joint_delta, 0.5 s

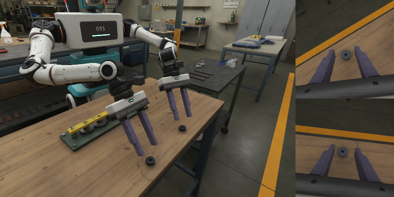R joints 68 23 -61 67 -135 69 32, 720 -167 70, 57 6 -82, 11 -99 0, 50. L joints 74 18 -75 73 -129 66 39, 684 58 69, 56 -16 -82, -28 -96 -1, 50. Torso joints 378. Base. Camera 1001 -416 443, -66 58 -48, 66 76 2

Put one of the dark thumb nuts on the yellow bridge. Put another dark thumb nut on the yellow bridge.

R482462487417487437481500 L470476487441483448486500 B500500500
